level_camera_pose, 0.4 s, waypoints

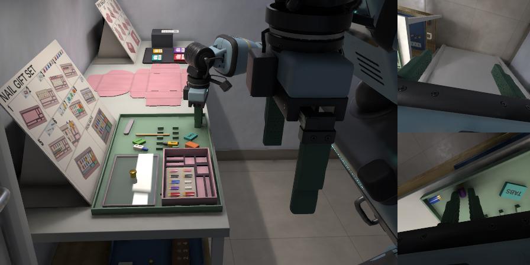R 7 518 1060, 0 100 0, -14 0 -99, 17. L 91 203 326, 0 100 0, 5 0 -100, 110. Base. Camera 536, 1 46 89, 100 -2 0
R502629515500600500486500401017 L523551331500600500505500400110 B500500500

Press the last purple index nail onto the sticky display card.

R500630514500600500486500401017
